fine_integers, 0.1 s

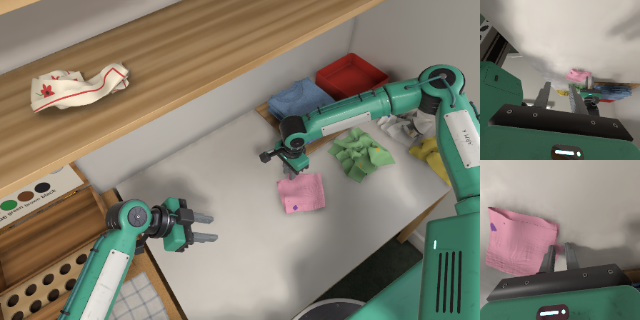R 584 -124 16, 0 1 -100, 100 4 0, 20. L 478 208 194, -21 -67 -71, 95 -30 0, 38. Base. Camera 134 279 938, 52 -26 -81, -53 -84 -7
58352,-12440,1630,-21685,-22619,-33,2034,47758,20776,19394,20539,15105,-8515,3796,0,0,0

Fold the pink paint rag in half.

58059,-12427,1582,-21687,-22618,-16,1397,47753,20761,19398,20545,15110,-8509,3796,-1,-4,-3
